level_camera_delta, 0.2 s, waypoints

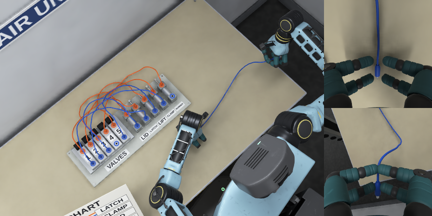R 366 1513 714, -17 95 -26, -40 17 90, 0, tips 19 -6 108, 19 6 108, -19 11 108, -19 -12 108. L 49 1686 456, 1 100 0, 70 -1 -72, 13, tips 19 15 109, 19 -14 109, -19 -15 109, -19 14 109. Base. Camera 1703, -4 94 33, 100 4 0

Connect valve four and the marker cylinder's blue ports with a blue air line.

R500500500499502500500t500502499i500496497m500496498r500504497 L500501501501500500501t500501500i500499500m500500500r500500500 B500500500
